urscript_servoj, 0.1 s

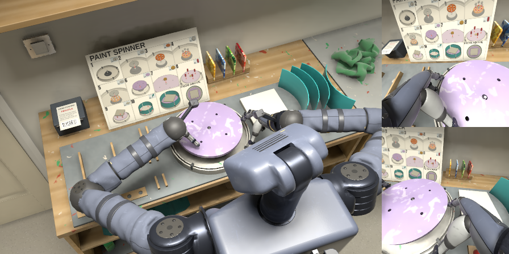R joints 67 62 -86 130 38 -56 104, 469 -134 84, 2 51 -86, 97 -20 -10, 96, tips 16 -24 118, 18 109 123, 4 131 119, -9 33 67, -20 34 62. L joints 63 38 -71 116 43 -85 108, 523 80 92, -1 -43 -90, -87 -45 22, 96, tips 16 24 118, 21 -106 124, 4 -123 122, -10 -63 121, -19 -34 62. Torso joints 676. Base. Camera -208 246 1199, 56 -15 -82, -30 -95 -3
servoj([1.1667, 1.0767, -1.4961, 2.2699, 0.6646, -0.9854, 1.8110]) # right
rq_move(0) # right
set_thumb([0.016, -0.024, 0.118]) # right
set_index([0.018, 0.109, 0.123]) # right
set_middle([0.004, 0.131, 0.119]) # right
set_ring([-0.009, 0.033, 0.067]) # right
set_little([-0.020, 0.034, 0.062]) # right
servoj([1.1005, 0.6689, -1.2465, 2.0175, 0.7581, -1.4909, 1.8799]) # left
rq_move(0) # left
set_thumb([0.016, 0.024, 0.118]) # left
set_index([0.021, -0.106, 0.124]) # left
set_middle([0.004, -0.123, 0.122]) # left
set_ring([-0.010, -0.063, 0.121]) # left
set_little([-0.019, -0.034, 0.062]) # left
set_torso([0.676])
set_base([0.000, 0.000, 0.0000])

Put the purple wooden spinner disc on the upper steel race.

servoj([1.1686, 1.0725, -1.4981, 2.2708, 0.6723, -0.9600, 1.7886]) # right
set_index([0.027, 0.105, 0.125]) # right
set_ring([-0.010, 0.033, 0.066]) # right
set_little([-0.019, 0.034, 0.062]) # right
servoj([1.1000, 0.6612, -1.2459, 2.0194, 0.7589, -1.4842, 1.8831]) # left
set_index([0.021, -0.105, 0.124]) # left
set_ring([-0.009, -0.057, 0.120]) # left
set_base([0.000, 0.000, 0.0001])
